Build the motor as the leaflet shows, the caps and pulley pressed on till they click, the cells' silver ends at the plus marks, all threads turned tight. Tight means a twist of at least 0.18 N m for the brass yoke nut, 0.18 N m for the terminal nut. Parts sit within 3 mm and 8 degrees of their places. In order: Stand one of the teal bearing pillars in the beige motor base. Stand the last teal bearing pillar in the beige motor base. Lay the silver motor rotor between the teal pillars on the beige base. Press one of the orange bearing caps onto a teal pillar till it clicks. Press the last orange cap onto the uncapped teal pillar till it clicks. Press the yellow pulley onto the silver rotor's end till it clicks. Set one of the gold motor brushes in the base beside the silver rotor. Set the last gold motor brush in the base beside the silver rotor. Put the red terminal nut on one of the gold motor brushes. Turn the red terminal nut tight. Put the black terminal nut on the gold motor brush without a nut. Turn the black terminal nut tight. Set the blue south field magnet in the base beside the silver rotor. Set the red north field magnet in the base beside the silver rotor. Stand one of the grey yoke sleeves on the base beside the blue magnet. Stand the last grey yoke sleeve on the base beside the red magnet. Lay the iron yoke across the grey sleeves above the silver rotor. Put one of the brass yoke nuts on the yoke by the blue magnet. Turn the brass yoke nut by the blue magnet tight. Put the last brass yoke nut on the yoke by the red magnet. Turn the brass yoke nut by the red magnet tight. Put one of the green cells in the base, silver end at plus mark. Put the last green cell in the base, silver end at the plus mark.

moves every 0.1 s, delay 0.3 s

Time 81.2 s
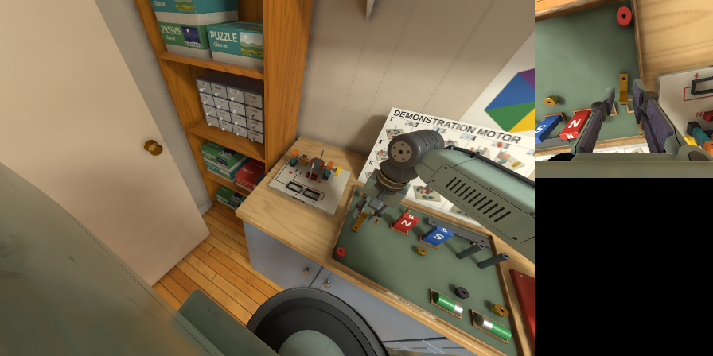C546 R572617321500600500428500569029e592555233

hold
R500502500
R500505500500500500505
R500510500
R500515500
R500520499
R500523499
R500523500e502509501
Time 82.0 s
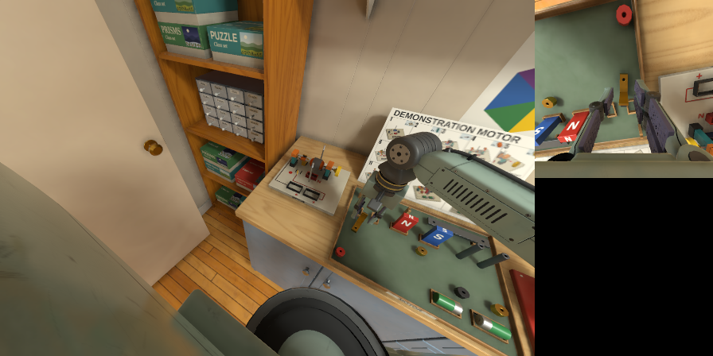C546 R572621322500600500428500569034e593558233

R500521500e501506502
R500517500
R500511500
hold
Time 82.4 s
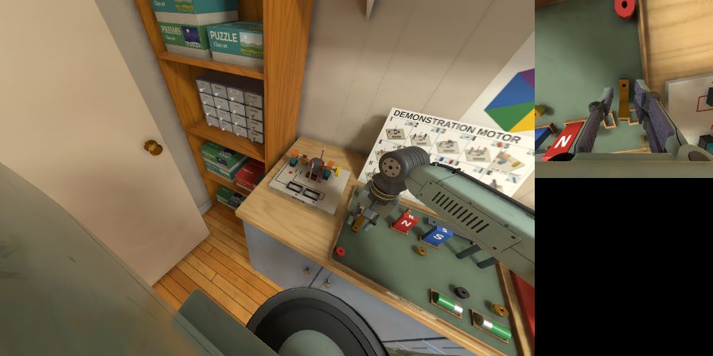C546 R572630321500600500428500569034e594562234

hold
R500500500500500500474
hold
hold
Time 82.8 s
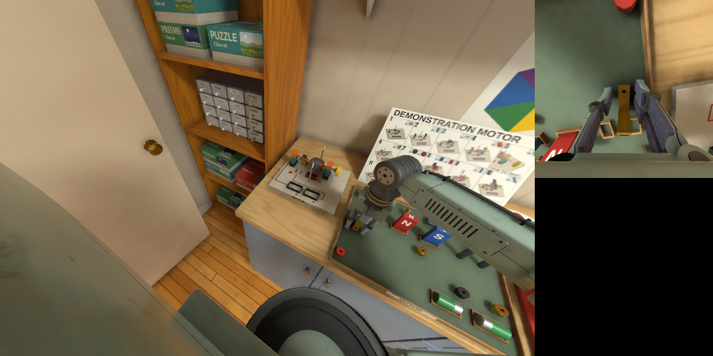C546 R572633321500600500428500569034e594563234

hold
hold
hold
hold
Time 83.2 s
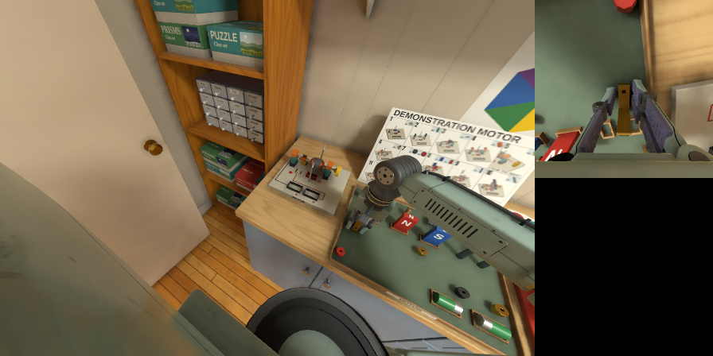C546 R572633321500600500428500569018e594563234

hold
hold
hold
R499493502
